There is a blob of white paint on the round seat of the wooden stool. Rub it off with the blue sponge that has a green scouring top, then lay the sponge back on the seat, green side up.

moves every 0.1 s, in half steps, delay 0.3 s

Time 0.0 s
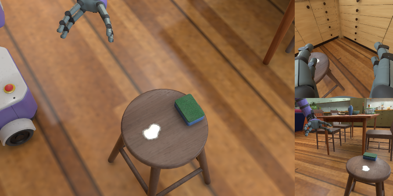C559 R459705427489523403401505512126t518426647i518574647m482574647r482426647e425618485

hold
R500504500
R500516500e500518500
R500534500e500534500
R500546500e502544501
R500546500e502544501
R500544500e502544499
R500540500e500540500
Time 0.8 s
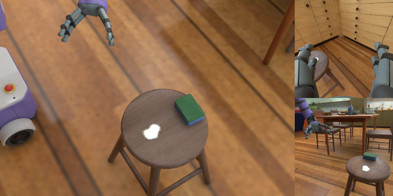C559 R459714427489523403401505512126t518426647i518574647m482574647r482426647e426625485

R500538500e500538500
R500534500e498536501
R499526498e493530498
hold
hold
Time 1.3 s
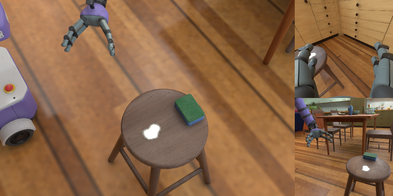C559 R459725427489523403401505512126t518426647i518574647m482574647r482426647e426636485

hold
hold
hold
R508500498506492498500t500503500i500497500m500497500r500503500
R517500493512484499500t500509500i500491500m500491500r500509500
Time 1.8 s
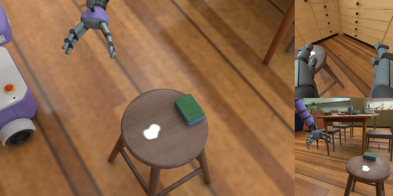C559 R459725427489523403401505512126t518426647i518574647m482574647r482426647e425638485

R524498489516476498500t500507501i500496501m500496501r500504501
R530498487520472496500t500512503i500481504m500481504r500519504
R532498487522470498500t500500499i500498499m500498499r500502499
R532500487522470498500t500500499
R534498486522470498500t500498498i500504497m500504497r500496497
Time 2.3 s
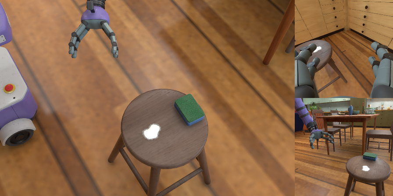C559 R465725424509536407400507493109t518437649i518562649m482562649r482438649e421631482

R535498484524470497500t500502500i500497500m500497500r500504500
R535500484524470497500t500516502i500475502m500475502r500525502
R537500483522470496500t500501500i500501500m500501500r500499500
R538500481524470497500i500505499m500505499r500494499
R540500480525472499500i500513498m500513498
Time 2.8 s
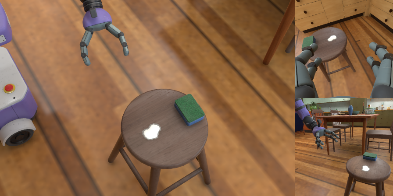C559 R476726421535554423406513467093t518443648i518552648m482552648r482449648e413621472

R544500479525472499500
R548500480525472499500
R555500476525472499500
R563504474525472501500
R574508466524474505500
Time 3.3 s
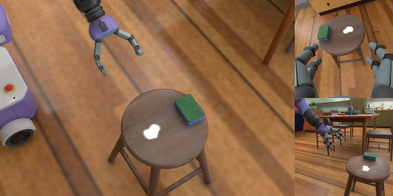C559 R487726416551568447417523449109t518437647i518562647m482562647r482438647e408616461

R588510464521476508500
R591508468513482511500
R588506473504488513500e579584557
R587510471494492516500e576600541
R591518463487498518500
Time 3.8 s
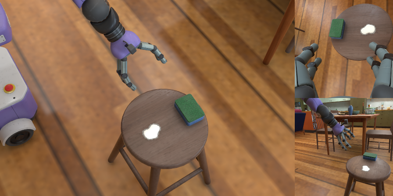C559 R511729407554580474428528436109t518437647i518562647m482562647r482437647e420627460

R590522474482502518500
R575524479479502514500
R554524486480502510500
R533524493483502507500
R518516497490500503500
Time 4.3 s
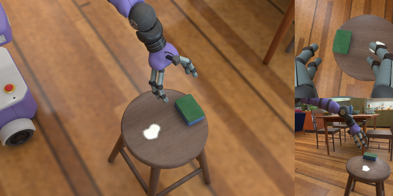C559 R533735399540584463426506433109t518437647i518562647m482562647r482437647e439660466

hold
R502500499
R500500500
hold
R505508496
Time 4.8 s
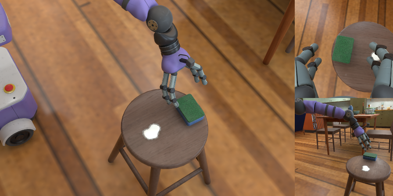C559 R536738398538582458425500434109t518437647i518562647m482562647r482437647e442671465

R516526489500502500500t500502500
R517546487t500507500i500494500m500494500r500505500
R512560492500502500500t500511500i500489500m500489500r500511500
R507560496t500504500i500493501m500493501r500507501
R503556497t500513500i500480501m500480501r500521501
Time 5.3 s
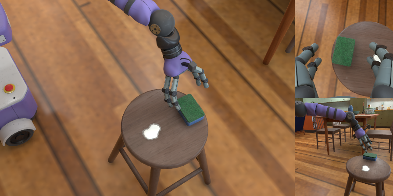C559 R538744396537582457425500434106t518439647i518562647m482562647r482438647e443677461

R502542499t500498500i500498500m500498500r500502500
R500530500t500499500i500499499m500499499r500501499
R500514500t500497500
Rt500505500i500492499m500492499r500509499
Rt500516500i500476498m500476498r500524498
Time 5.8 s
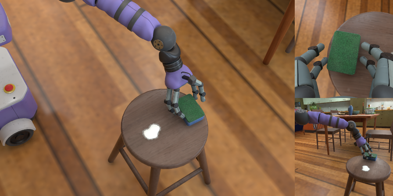C559 R540757396537582457424500435086t518447647i518549647m482549647r482451647e443688458

Rt500501500i500502500m500502500r500498500
Rt500496499
Ri500515500m500516500r500486500
Ri500507499m500507499r500493499
Rt500503500i500499500m500499500r500500499
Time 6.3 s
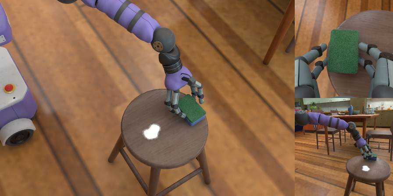C559 R539758396537582457424500435082t518450647i518548647m482547647r482452647e443688458

Rt500508500i500495500m500495500r500504500
Ri500495500m500494500r500505500
Rt500504500i500495500m500495500r500506500
Rt500500501i500495500m500495500r500505500
Rt500499500i500495500m500495500r500505500
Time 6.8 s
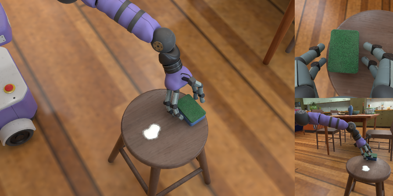C559 R539758396537582457424500435078t518455646i518548647m482548647r482451646e443688458

Rt500501500i500495500m500495500r500505500
Ri500495500m500495500r500505500
Rt500504500i500495500m500495500r500505500
Rt500505500i500495500m500495500r500505500
Rt500505500i500495500m500495500r500501500
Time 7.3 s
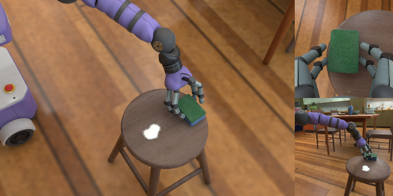C559 R539758396537582457424500435070t518456647i518542647m482541647r482458646e443688458

Rt500505500i500501500m500499500
Rt500505500i500501500
Rt500502500i500496500m500496500r500505500
Rt500506499i500487498m500488498r500511499
Rt500510498i500479497m500481497r500518498
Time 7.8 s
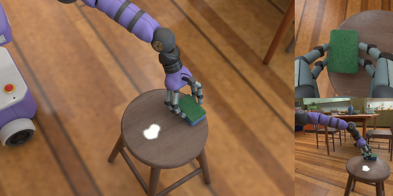C559 R539758396537582457424500435062t518462647i518540647m482538647r482459646e443688458

Rt500511497m500481496r500518497
R495492497500494500500t500511498i500483497m500484497
R490480493500486500500i500485497
R482474487500478500500
R472478481500468500500
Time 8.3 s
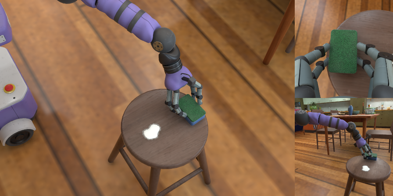C559 R539757395538582458426500432053t518465646i518534646m482532646r482463646e443686458

R466484476500464500500
R464488475500464500500i500489498m500490498
R463490473500464500500
R464490475500462500500e466440416
R464496475501462502500e460454412
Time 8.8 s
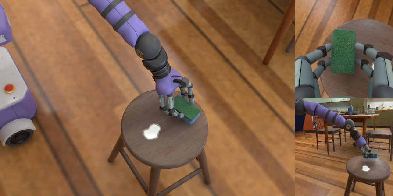C559 R532753390549582470447500415046t518469646i518530646m482528646r482467646e440666453

R463496473501462502500
R464498475500462500500
R463500473500462500500
R463502473500462500500
R463504473500464500500
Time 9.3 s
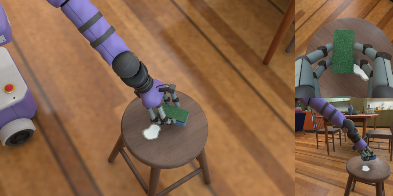C559 R522751384556582489481500402043t518470645i518529645m482527645r482469645e429655430

R464506475500464500500
R466510474500462500500
R468516476502468499500e474530445
R474518481502476499500e467530443
R479520485500484500500e472526454
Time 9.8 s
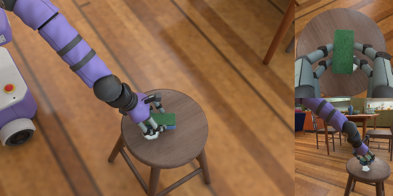C559 R511753377556582510519499402041t518471645i518528645m482526645r482469645e420657413

R487522489e484520473
R495516495e492512488
hold
hold
Rm500495499
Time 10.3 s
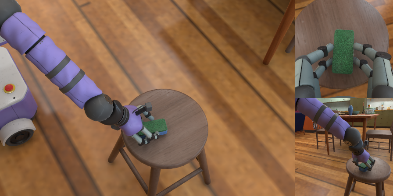C559 R507758374555582516529500404041t518471645i518528645m482526645r482470645e414663403

hold
hold
hold
hold
R497502497
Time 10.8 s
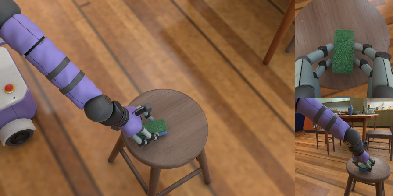C559 R507758374555582516529500404041t518471645i518528645m482526645r482470645e414663403

R496504493
R505506495
R513506496
R516504504r500508499
R513506515
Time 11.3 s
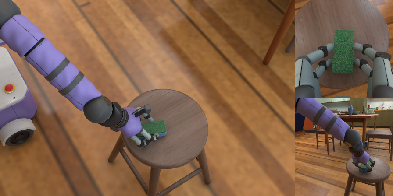C559 R507759373555582516528500404041t518471645i518528645m482525645r482470645e414664403

R504506520
R491504519m500494498
R481506512t500501500
R473506501
R474506491m500494499
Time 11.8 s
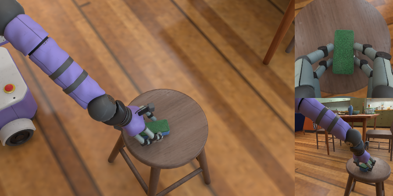C559 R508759376555582516528500404040t518472645i518528645m482526645r482471645e415663404

R482506480
R498506480m500495499
R513508480t500502499
R524506491i500495499
R532506503m500497499r500510498
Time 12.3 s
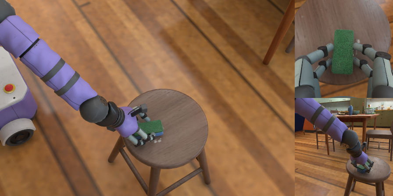C559 R504759373555582516528500404040t518471645i518527645m482525645r482469645e411663401

R530506516
R520506527r500509499
R502506529t500502500i500494499m500495499r500508499
R487506529m500494499r500506499
R471506517i500492498m500493499
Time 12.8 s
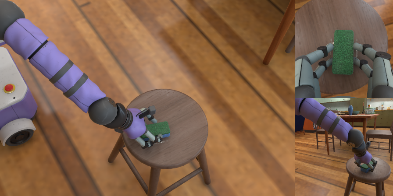C559 R510759374555582516528500404040t518472645i518528645m482526645r482471644e416667404

R461506501
R464508483
R478508473r500507499
R497508470m500496499r500508499
R517508472i500495499r500509499
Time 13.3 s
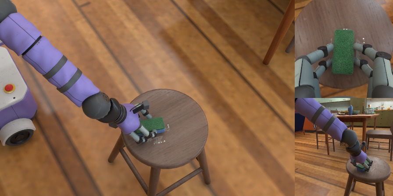C559 R503759375555582516528500404040t518471645i518527645m482525645r482469645e411661401

R532506487r500510499
R539506505m500497500
R536506523
R524506533r500508499
R505508538i500493499m500494499
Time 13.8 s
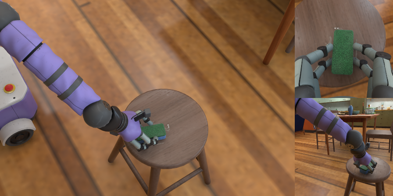C559 R508759371555582516528500404040t518471645i518527645m482525645r482470645e414667402

R489508543
R477508544r500506500
R473508543
R474508539
R476508532
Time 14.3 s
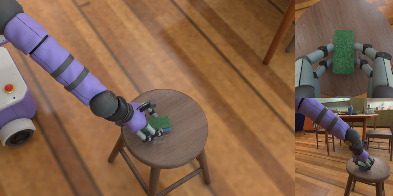C559 R509759380555582515528499404041t518472645i518528645m482527645r482471645e414661404

R479508527
R485508519
R492508509
R499508498
R502508487i500492498
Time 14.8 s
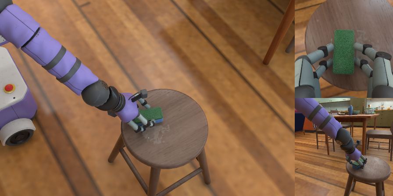C559 R503759387555582516528499404041t518472645i518528646m482527645r482471645e410655404

R504508478r500507499
R506508471i500495498m500496499r500510498
R508506471i500495499m500497499
R508506469t500504499
R508506469
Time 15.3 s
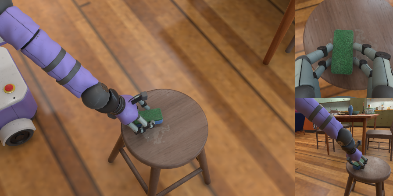C559 R504759382554582517529501404040t518470645i518526645m482524645r482469645e411658403

R510506470
R510508470
R508508471
R506508471
R505508482
